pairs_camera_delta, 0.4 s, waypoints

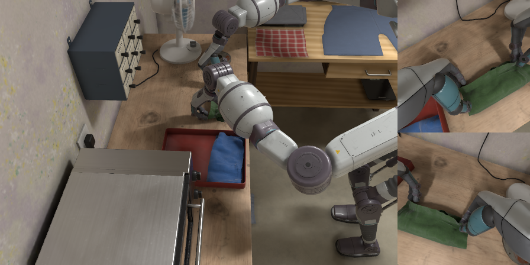R 76 -227 1550, 36 82 44, -90 17 41, 0, tips 20 50 154, 27 65 155, 6 60 154. L 57 -81 1421, 42 52 74, 90 -14 -42, 52, tips 21 -21 153, 30 -94 154, 6 -94 155. Base. Camera 1855, -4 -67 -74

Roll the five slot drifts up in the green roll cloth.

R: grip=+1 thumb thumb_x=+4 thumb_y=+25 thumb_z=-9 index index_x=+2 index_y=-19 index_z=-7 middle middle_x=+1 middle_y=-6 middle_z=-3 | L: position x=+1 y=+0 z=+2 rotation rx=-0.8 ry=-1.4 rz=+1.3 grip=-1 thumb thumb_x=+0 thumb_y=+0 thumb_z=+0 index index_x=+0 index_y=+0 index_z=+0 middle middle_x=+0 middle_y=+0 middle_z=+0 | base forward=+0 left=+0 turn_left=+0.0
